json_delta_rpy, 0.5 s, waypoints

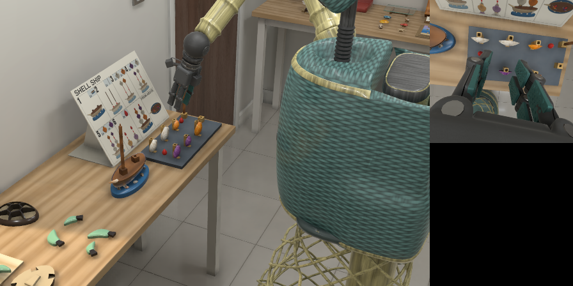R 630 -186 211, 30 -4 -95, -17 -99 -2, 40. Base. Camera -231 1483 1134, 34 -79 -50, -91 -41 2

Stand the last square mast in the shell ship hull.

{"arm": {"position": {"x": 24.6, "y": -191.8, "z": 10.9}, "rotation": {"roll": -0.4, "pitch": -0.6, "yaw": 4.3}}}
